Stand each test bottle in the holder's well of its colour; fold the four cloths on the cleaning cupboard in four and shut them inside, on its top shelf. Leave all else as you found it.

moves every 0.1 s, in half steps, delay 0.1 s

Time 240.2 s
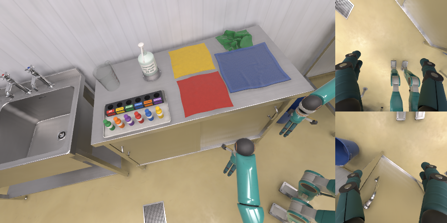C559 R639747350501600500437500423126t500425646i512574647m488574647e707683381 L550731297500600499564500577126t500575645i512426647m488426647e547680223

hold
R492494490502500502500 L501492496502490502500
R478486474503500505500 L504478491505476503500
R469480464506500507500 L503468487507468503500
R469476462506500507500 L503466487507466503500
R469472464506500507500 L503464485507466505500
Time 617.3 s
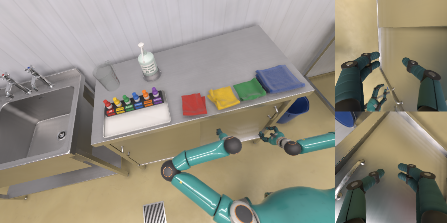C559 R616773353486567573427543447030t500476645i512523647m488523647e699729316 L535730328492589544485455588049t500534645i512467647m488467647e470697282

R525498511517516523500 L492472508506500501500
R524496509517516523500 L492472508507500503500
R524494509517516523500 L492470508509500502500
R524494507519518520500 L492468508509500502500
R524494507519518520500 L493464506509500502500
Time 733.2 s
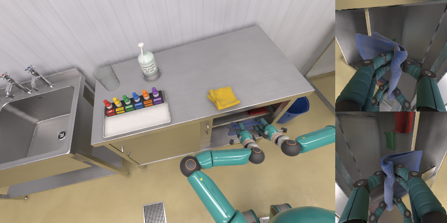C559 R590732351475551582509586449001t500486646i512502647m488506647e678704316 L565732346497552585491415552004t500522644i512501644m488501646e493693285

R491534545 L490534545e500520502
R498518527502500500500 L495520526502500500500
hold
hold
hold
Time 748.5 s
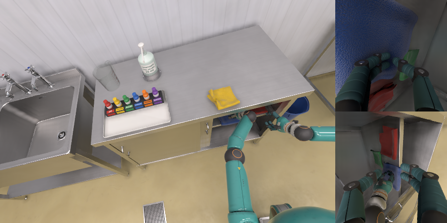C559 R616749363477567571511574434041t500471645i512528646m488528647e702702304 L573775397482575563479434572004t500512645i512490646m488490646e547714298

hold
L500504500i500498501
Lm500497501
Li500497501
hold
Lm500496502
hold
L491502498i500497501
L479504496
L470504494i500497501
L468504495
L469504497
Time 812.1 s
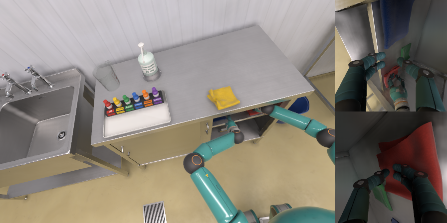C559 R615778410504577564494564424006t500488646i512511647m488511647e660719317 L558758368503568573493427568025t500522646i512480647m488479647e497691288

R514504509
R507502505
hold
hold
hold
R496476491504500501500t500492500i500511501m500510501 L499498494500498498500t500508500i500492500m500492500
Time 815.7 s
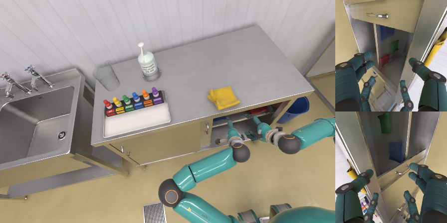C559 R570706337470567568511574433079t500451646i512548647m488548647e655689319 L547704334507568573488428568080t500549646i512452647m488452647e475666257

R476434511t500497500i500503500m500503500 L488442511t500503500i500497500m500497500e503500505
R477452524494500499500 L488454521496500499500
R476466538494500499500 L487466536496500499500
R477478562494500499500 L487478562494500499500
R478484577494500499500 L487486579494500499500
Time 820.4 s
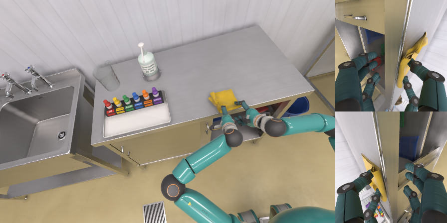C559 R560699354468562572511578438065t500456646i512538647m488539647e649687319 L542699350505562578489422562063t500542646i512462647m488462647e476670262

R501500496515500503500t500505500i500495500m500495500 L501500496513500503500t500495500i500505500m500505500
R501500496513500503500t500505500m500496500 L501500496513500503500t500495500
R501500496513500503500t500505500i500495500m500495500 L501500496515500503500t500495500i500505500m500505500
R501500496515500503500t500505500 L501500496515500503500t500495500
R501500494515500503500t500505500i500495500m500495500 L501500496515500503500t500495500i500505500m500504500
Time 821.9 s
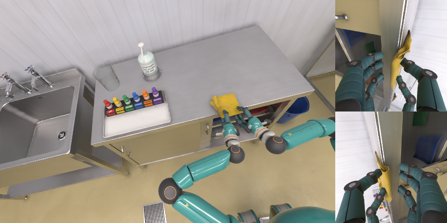C559 R560698351465534587506594466037t500471645i512525646m488525647e652691319 L542698347503534594494406534035t500527646i512476647m488475646e473676260

Rt500504500
Lt500499500
Rt500502500i500497501m500495500 Lt500495500i500504500m500504500
R498500502t500501500i500496501 L498500502t500494500i500505500m500505500
R498498502i500495500m500495500 L498496502i500505500
R498496502i500494500m500495500 L500496500t500500499i500505500m500505500
R500494500i500494500m500495500 L500496500i500505500m500505500
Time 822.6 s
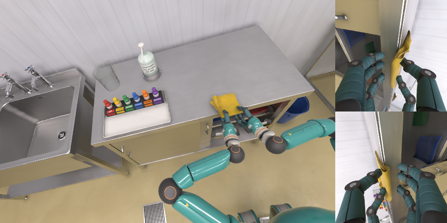C559 R560698351465534587506594466033t500472646i512522647m488521647e652691319 L542698348503534594494406534030t500525646i512479647m488479646e473676260

R500494500i500495500m500495500 L500494500i500505500m500505500
R500494498i500494500m500495500 L500492500i500505500m500505500
R500494498i500494500m500495500 L500494498i500505500m500505500
R500494498i500494500m500495500 L500494498i500505500m500505500
R502494500i500494500m500494500 L500494498i500505500m500505500
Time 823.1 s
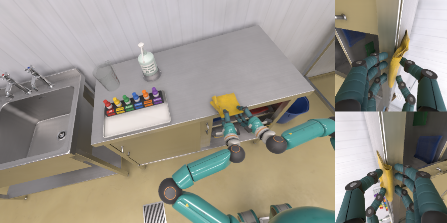C559 R560697351465534587506594466025t500473646i512514647m488514647e652690319 L542696347503534594494406534024t500526645i512486647m488485647e473675259

R502494500i500494500m500494500 L500494500i500505500m500505500
R500494498i500494500m500494500 L502496500i500505500m500505500
R500494498i500494500m500494500 L502496498i500505500m500505500
R500494498i500494500m500494500 L502494498i500505500m500505500
R502494498i500494499m500494499 L500494498i500505500m500505500
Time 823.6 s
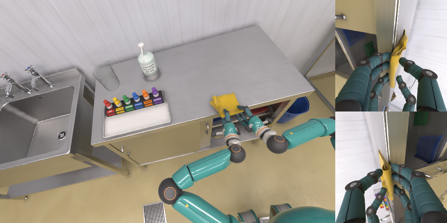C559 R560695350465534587506594466016t500473646i512506647m488506647e651689319 L542695347503534594494406534017t500526645i512493647m488492647e473675259

Rt500508498i500495498m500495498 Li500506500m500505500
Rt500505500i500497500m500497500 Lt500498500i500502499m500502499
Rt500505500i500499500 Lt500489497i500507496m500507496
Rt500504500 Lt500496500i500502500m500503500
Rt500505500 Lt500497501
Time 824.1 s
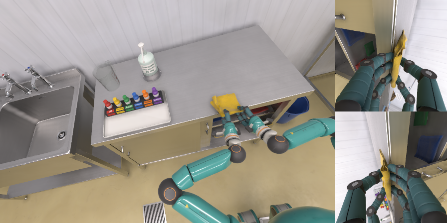C559 R560694350465534587506594466006t500477646i512501647m488501647e651689319 L542694347503534594494406534008t500523645i512499646m488499646e473675259

Rt500506500 Lt500498502
Rt500505500
Rt500506500 Lt500495500
Rt500507499 Lt500493500
Rt500507499
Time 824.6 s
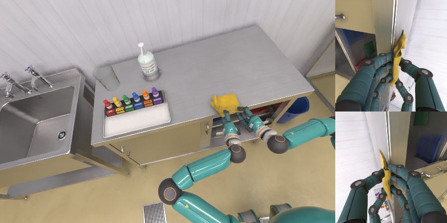C559 R560694350465534587506594466001t500483646i512501647m488501648e651689319 L542694347503534594494406534003t500520646i512499647m488500647e473675259

Rt500508497i500495498m500495497 Lt500492499
Rt500517492i500487493m500487492 Lt500493497i500504498m500504498
Rt500526486i500480489m500480488 Lt500483492i500512494m500512494
Rt500528484i500478487m500478487 Lt500474486i500519489m500519489
Rt500527485i500479488 L500500500t500471484i500521487m500521487
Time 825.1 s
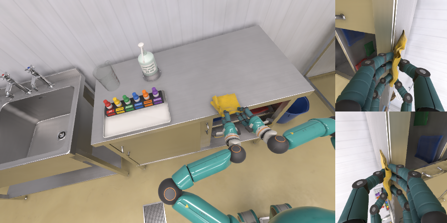C559 R560694350465534587506594466000t500486646i512500647m488502647e651689319 L542694347503534594494406534000t500516646i512499647m488499647e473675259

hold
Li500521488m500521488
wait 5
R501474496498500498500 L501474494498500498500
R502446489496500499500 L502446489496500499500
R504434483494500499500 L504432483494500499500
R507438478494500499500 L505436478491500498500e508464488
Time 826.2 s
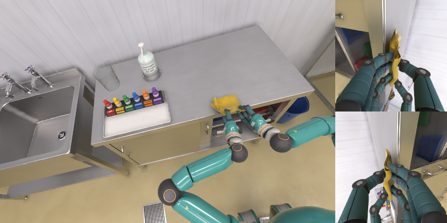C559 R561687348465536587506593464000t500486646i512500646m488502647e651685318 L543687345503536593494407536000t500516646i512499647m488499647e473672258

R508438470491500498500 L508438472491500498500
R511442465491500498500 L509442465491500498500
R517462466489500498500 L517462466491500498500
R527492472489500498500 L527490472489500498500
R536524478489502498500e527500502 L536524478489500498500e517502529
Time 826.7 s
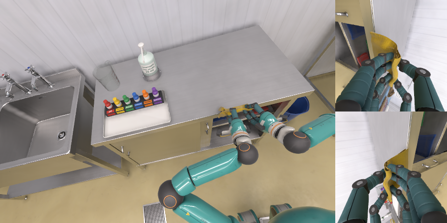C559 R564674340466544583508589456000t500486646i512500646m488502647e649675316 L546673337504544590492410544000t500516646i512499647m488499647e475664256

R541546483489502498500e541500501 L539546481489500498500
R537554490491500498500e544506503 L536554488492500500500
R531554493494500499500 L532552495494500499500
R531556499494500499500 L529556500
R529556504 L529556502496500499500
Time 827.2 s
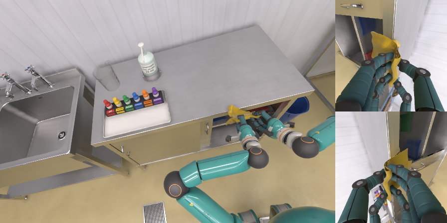C559 R574686336467550580508586449000t500486646i512500646m488502647e658677317 L556686333504551586491414551000t500516646i512499647m488499647e480666264

R530556506496500499500 L530556506496500499500
R530556508496500499500 L530558508496500499500
R529558510496500499500 L529560510496500499500e524518534
R529558512496500499500 L529558512496500499500e523516532
R527558512496500499500 L527556512496500499500
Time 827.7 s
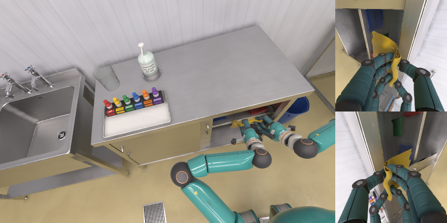C559 R582702338467553578509584446000t500486646i512500646m488502647e668687317 L564702335505554584491416554000t500515646i512499647m488499647e486671273

R526558515 L525556513496500499500
R526556515498500498500 L524556515
R526556517 L526558517
R527558519498500500500e539542489 L527558519498500500500e526528527
R527558519e538544487 L527558519e528526527
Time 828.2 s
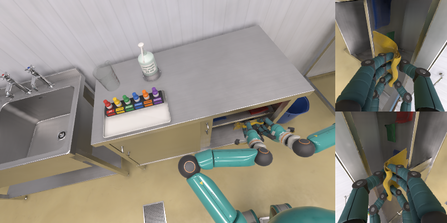C559 R589718342467556576510582444000t500486646i512500646m488502647e678696316 L571717339505556583490418556000t500515646i512499647m488499647e493678282

R527554521 L525554521e528524525
R526554523 L525554521e532522524
R526552525498500500500 L524552525e529524522
R524548527 L523548530e527530521
R520548536502500500500 L520546535e522534518
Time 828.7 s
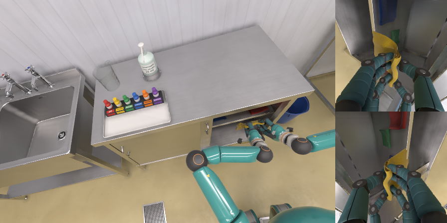C559 R596733348467556576510582443000t500486646i512500646m488502647e688705312 L578732345505556583490418556000t500515646i512499647m488499647e501685289

R516542544 L515540542504500499500e520528514
R513538548504500501500 L513540548504500501500e521526514
R511534551504500501500 L509536549504500501500e521526512
R507522531 L505520532
R502506510
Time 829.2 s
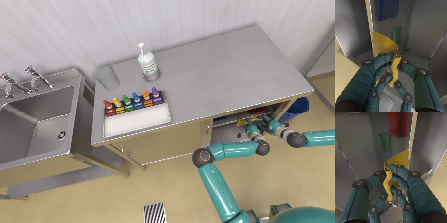C559 R600743360467554577510584446000t500486646i512500646m488502647e694710309 L582743357504554584490416554000t500515646i512499647m488499647e507693293

R500500500 L500500500
hold
hold
hold
hold
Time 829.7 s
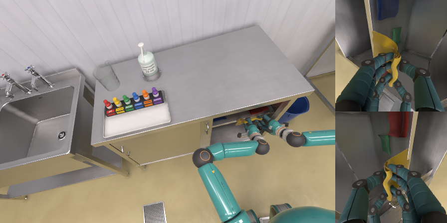C559 R600743360467554577510584446000t500486646i512500646m488502647e694710308 L582743357505554584490416554000t500515646i512499647m488499647e508693293

hold
hold
hold
hold
hold
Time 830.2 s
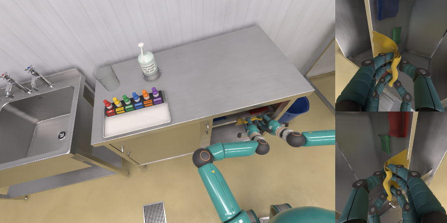C559 R600743360467554577510584446000t500486646i512500646m488502647e694710308 L582743357505554584490416554000t500515646i512499647m488499647e508693293

hold
hold
hold
hold
hold
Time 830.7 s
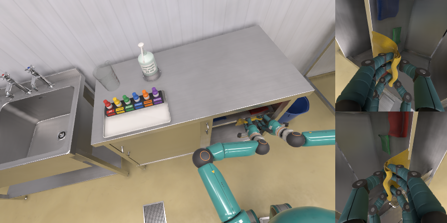C559 R600743360467554577510584446000t500486646i512500646m488502647e694710308 L582743357505554584490416554000t500515646i512499647m488499647e508693293

hold
hold
hold
hold
R498500502 L498502502
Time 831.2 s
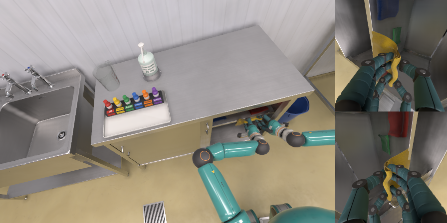C559 R600743360467554577510584446000t500486646i512500646m488502647e694710308 L582743357505554584490416554000t500515646i512499647m488499647e508693293

R494506520 L492508520
R488514538502500502500 L486514538502500502500
R486518546 L484518547
R486518546502500500500 L486518546502500500500
R486514546 L486516546502500500500e502508502
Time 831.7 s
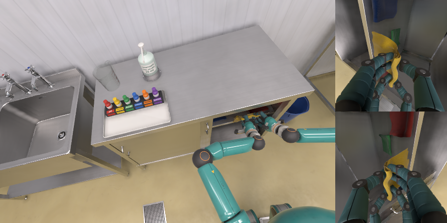C559 R597746368467553578509584447000t500486646i512500646m488502647e691712309 L580746365504553585491416553000t500515646i512499647m488499647e508696293

R488514546502500502500 L486516546502500502500e507506503
R488514546502500502500 L488514548504500501500e509508504
R488516548502500502500 L488514548
R488514548502500502500 L488514548502500500500
R490512547 L488512548
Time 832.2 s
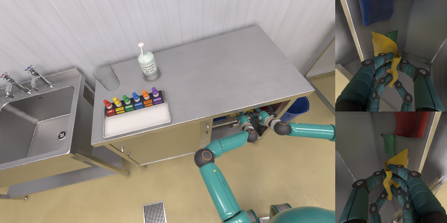C559 R594750381466551579509585448000t500486646i512500646m488502647e685715312 L576750378504551586491415551000t500515646i512499647m488499647e510698294

R492512547502500500500 L488512548502500500500
R492512549 L490512549
R492512549 L490512549502500502500e524508507
R492510549502500502500 L490510549e526506509
R492512549 L490510549e526510507
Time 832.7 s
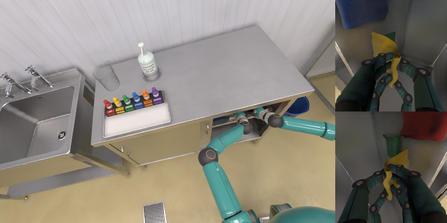C559 R592753395466550580509586450000t500486646i512500646m488502647e678717314 L574753392504550587492414550000t500516646i512499647m488499647e514702296

R492516549 L492516547e528514506
R490514549 L490514549e532514507
R491514543 L491516545e534516507
R496508528 L494510528e521510504
Le506504501
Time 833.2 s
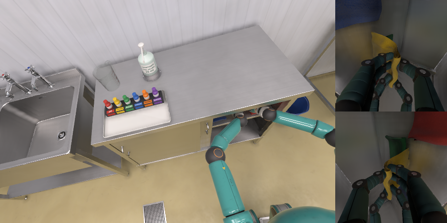C559 R589757407466549580508586450000t500486646i512500646m488502647e669718316 L572757404504550587492414550000t500515646i512499647m488499647e523706298

L500498500502500500500
hold
hold
hold
R503508493 L500508492498500500500
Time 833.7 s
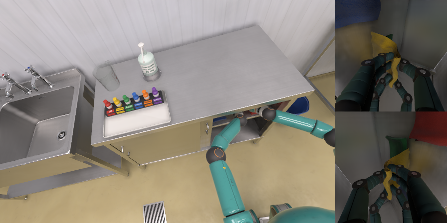C559 R589757408466549580508586450000t500486646i512500646m488502647e668718316 L572757405504549587492413549000t500516646i512499647m488499647e524706298

R503516487 L501514485
R502520483498502498500 L502516483498498498500
R502518483496502499500 L503516485498498498500
R503518485496500499500 L503516485496500499500
R503518487496500499500 L503518485494500499500
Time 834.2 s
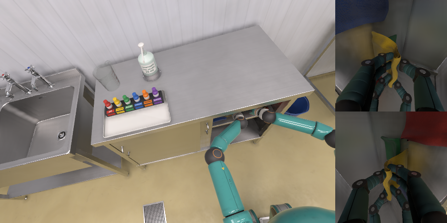C559 R590761404467551579508585449000t500486646i512500646m488502647e670720315 L572761401504551586491414551000t500515646i512499647m488499647e522708297

R503518485494500499500 L501518485494500499500
R505518485494500499500 L503520485494500499500
R503518485494500499500 L503518485493500497500
R503518485491500498500 L503518485491500498500
R503516485491500498500 L501516485491500498500
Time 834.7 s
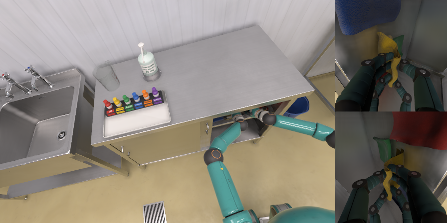C559 R591767400467556576509582444000t500486646i512500646m488502647e671721315 L573766397505556583490418556000t500515646i512499647m488499647e521709297

R503516485492500500500 L503516485491500498500e500494500
R503518485491500498500 L503516485492500500500
R505516485491500498500 L503516485492500500500
R502516483491500498500 L502518483491500498500
R503516485491500498500 L502516483491500498500
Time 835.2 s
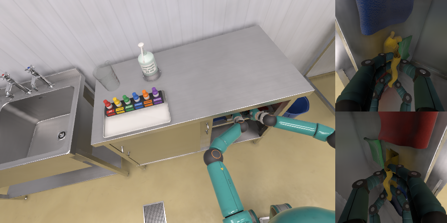C559 R592771396468562572511577437000t500486646i512500646m488502647e672721314 L574771392505562578489423563000t500515646i512499647m488499647e521708297

R503516485491500498500 L502516483491500498500
R505514485492500500500 L503514485491500498500
R504508489494500499500 L502508491494500499500
hold
R498500500
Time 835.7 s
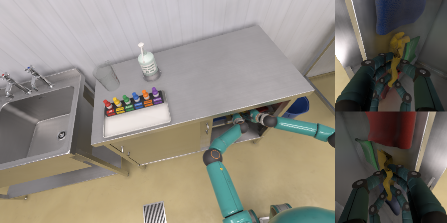C559 R592775392469567567512573432000t500486645i512500646m488502647e673721314 L574774389506567574488427568000t500515646i512499647m488499647e520709297

hold
R500500500
hold
Rt500526486i500480489m500479488 L500500498t500472485i500521488m500520488
R501496496t500519490i500489493m500488492 L501498494t500480490i500512492m500511493
R502494491t500504497i500507498m500505498 L500496492502500500500t500494496i500494497m500494498
R503494493500498502500t500494500i500518500m500517500 Lt500505499i500483499m500482500
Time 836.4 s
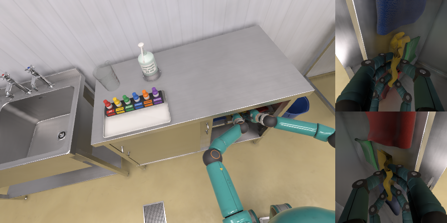C559 R592774392469567567512573432000t500486645i512500646m488502647e673721314 L574774388506568574488427568000t500515646i512498647m488499647e520709297

Rt500491500i500520500m500518500 L500498498t500508500i500481500m500481500
R500500502500500500500t500490501i500518501m500517500 Lt500510501i500483501m500483501
Rt500495501i500508501m500507500 Lt500505501i500493501m500492501
Rt500499500 Lt500501500m500498500
Ri500499500 Lt500499500m500501500
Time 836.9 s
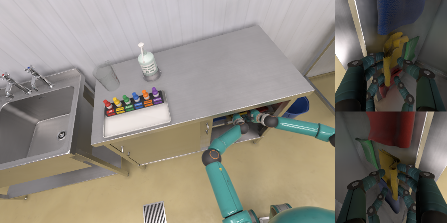C559 R592774391468567567512573433027t500478645i512522646m488521646e674720314 L574773388506567574488427567027t500522645i512478646m488479646e519708296

Rt500501500 Li500501500
Rm500499500
R499500496i500499500 L502500498
R503500485 L503500487
R505500474 L505500474498500500500
R506502470498500500500 L506502470
R504502472 L507500474498500498500e489492498
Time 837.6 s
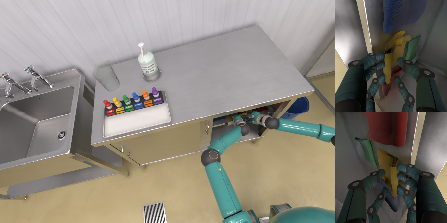C559 R593774387468567567512573433025t500478645i512520646m488520646e676721314 L575773384506567574488427568025t500522645i512479647m488479646e517708296

R505500476498500498500 L505500476
R504498479 L504498479498500500500
R502496481498500498500 L502498481496500501500
R502494483496502499500 L503492485496500499500
R503484487494500499500 L503484487496500499500
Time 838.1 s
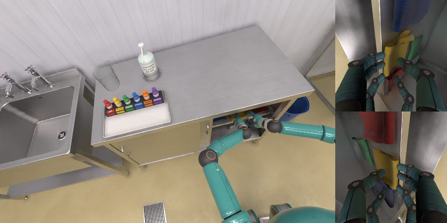C559 R594773381469569566512571431025t500478645i512520646m488520646e679721313 L576773378506569572488429569025t500522645i512479647m488479646e515707295

R502474491 L504476489496500499500
R501472496496500501500 L501472496496500499500
R500474498496500499500 L500472500496500499500
R499474504496500499500 L499476504496500499500
R498474509 L500476508
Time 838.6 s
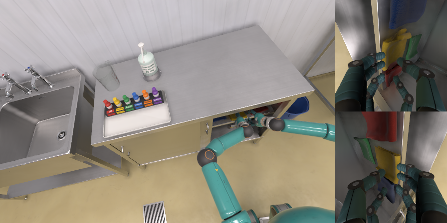C559 R594767379469572563513568428025t500479645i512520646m488520646e681716313 L577767376507572569487432572025t500522645i512479647m488479646e513702295

R499478513498500498500 L499476513498500500500e507478503
R497478515498500498500 L497476515496500501500
R498486511498500500500 L498486511
hold
hold
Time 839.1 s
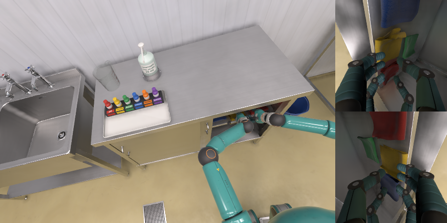C559 R594762382469573561513567427025t500479645i512520646m488520646e679713314 L576762379507573567487434574025t500522645i512479647m488479646e514698296

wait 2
R504490472504502499500 L493488469504500499500
R506482445510502500500 L484476436506500501500
R504482436513502501500 L477470425509498502500
R499488441513502501500t500497500i500503500m500503500e517500494 L475472432507498503500t500505500i500496500m500495500e452478476
R493494448511506504500 L468474437505498503500t500513500i500488500m500488500e456474475
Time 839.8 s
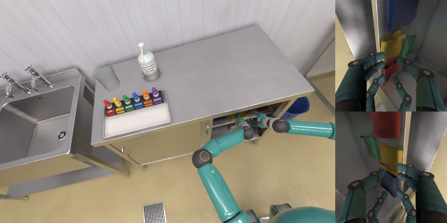C559 R595759373470569566512571431025t500478645i512520646m488520646e684713313 L573757369506570571487430570025t500522645i512479647m488479646e506696292

R487498450508510508500t500498500i500502500 L458472442503498503500
R483500451507514515500 L453470445503498503500m500492500
R480502455506518519500 L451472447501498504500t500503500
R478502456506520519500 L450472448
R476502456506518519500 L448470448498496502500e454472457
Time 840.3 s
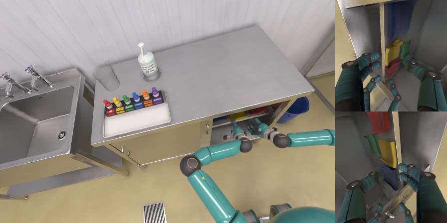C559 R591758360471560574497577436030t500476645i512523646m488523646e683718312 L562749353503568573488427568049t500534645i512468647m488468647e492690284

R476502456508518519500 L446470450501496504500e453470453
R476502458508518519500 L446472452501496504500t500504500i500496500m500495500e454476451
R473502459507518521500 L446472452t500507500i500492500m500492500e455476444
R471500461507518521500 L449470456498498502500t500507500
R470500466506516525500 L450470460498496502500
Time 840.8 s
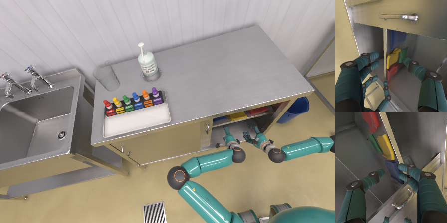C559 R584758348475550583472578444030t500476645i512523646m488523646e673730311 L547741340500568574488427567056t500537645i512464647m488464647e479683270

R467504470502512528500 L447472465498496502500
R462502476503510530500 L445470471501498504500
R457502481505510532500 L445470473501498504500
R453506484505512532500 L441472476498498502500
R452504486503512530500 L440472480498498502500
